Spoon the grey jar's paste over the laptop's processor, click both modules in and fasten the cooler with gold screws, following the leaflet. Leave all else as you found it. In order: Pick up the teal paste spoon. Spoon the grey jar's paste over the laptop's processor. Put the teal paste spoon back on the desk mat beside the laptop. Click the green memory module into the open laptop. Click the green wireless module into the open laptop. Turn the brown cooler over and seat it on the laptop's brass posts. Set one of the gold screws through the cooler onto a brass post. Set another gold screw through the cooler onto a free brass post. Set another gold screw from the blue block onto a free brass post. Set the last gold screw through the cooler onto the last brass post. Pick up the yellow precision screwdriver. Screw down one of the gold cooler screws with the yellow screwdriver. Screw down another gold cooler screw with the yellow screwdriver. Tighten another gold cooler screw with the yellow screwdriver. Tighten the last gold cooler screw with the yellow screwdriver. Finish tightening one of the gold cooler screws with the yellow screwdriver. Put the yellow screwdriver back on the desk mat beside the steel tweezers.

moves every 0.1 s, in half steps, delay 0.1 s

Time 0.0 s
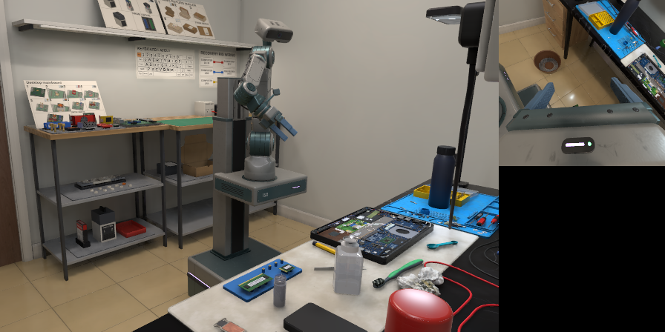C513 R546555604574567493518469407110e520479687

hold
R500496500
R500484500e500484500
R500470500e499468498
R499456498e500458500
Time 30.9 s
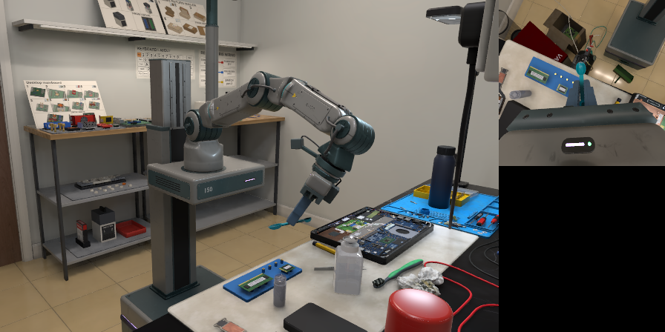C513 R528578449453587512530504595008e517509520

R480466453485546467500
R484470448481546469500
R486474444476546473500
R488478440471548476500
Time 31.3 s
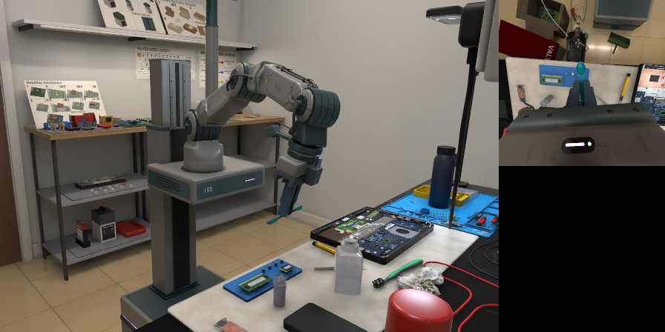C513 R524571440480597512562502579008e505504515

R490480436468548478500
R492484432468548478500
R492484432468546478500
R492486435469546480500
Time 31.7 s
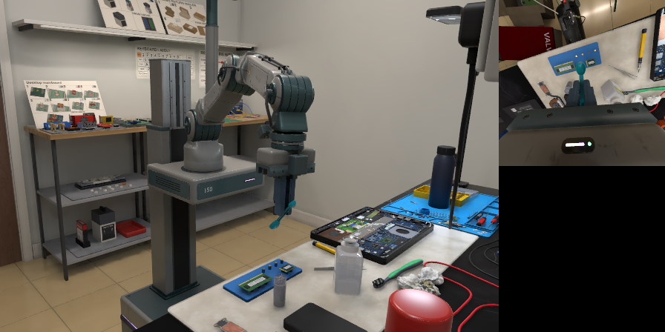C513 R522567427498600494586504551008e499499515

R494486439469548483500
R495488440469550487500
R498490443469552494500
R497494449472552498500
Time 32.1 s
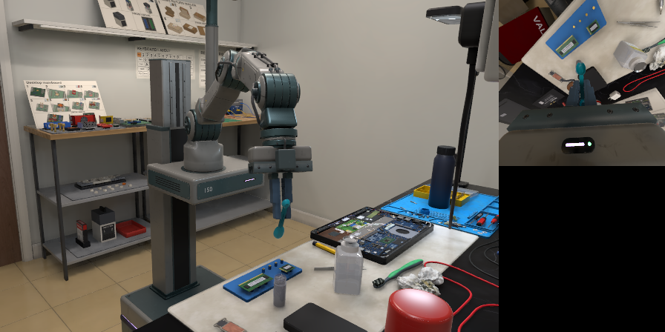C513 R520564413504596471598501518008e498497516

R498498458471552500500
R498506465474548501500
R501526477484530501500
R501544487
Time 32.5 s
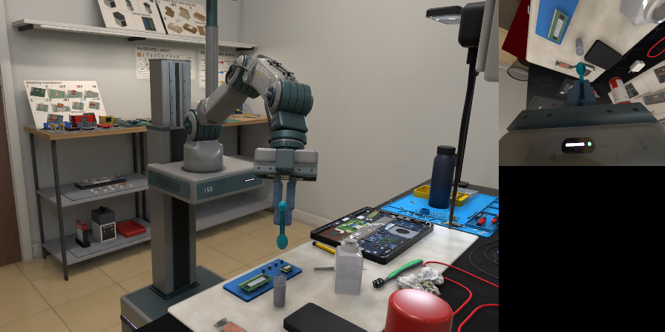C513 R519564404491588454598500480008e506501517

R498534494498502501500
hold
hold
hold
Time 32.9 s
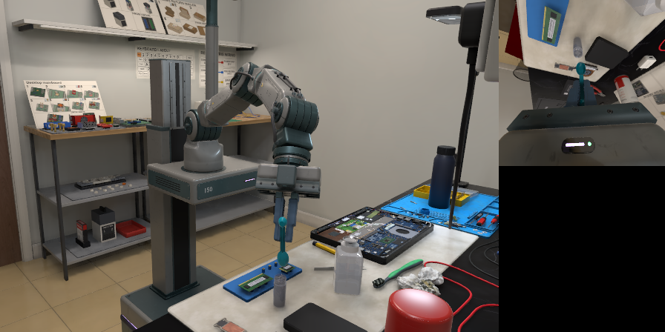C513 R519570402487586451597500475008e508505516

R497518502
R492532503
R494532502
R497524502
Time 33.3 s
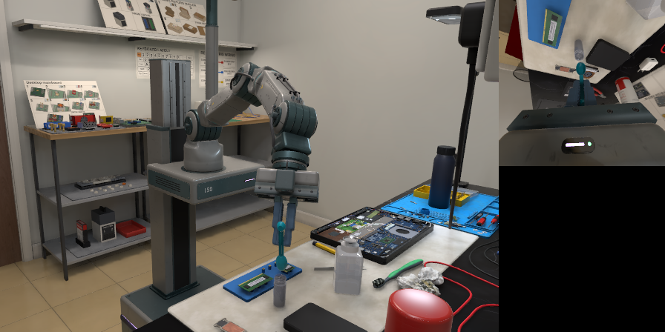C513 R519574403487587452597500475008e509506516

R498518501
R500518500
hold
R500506500
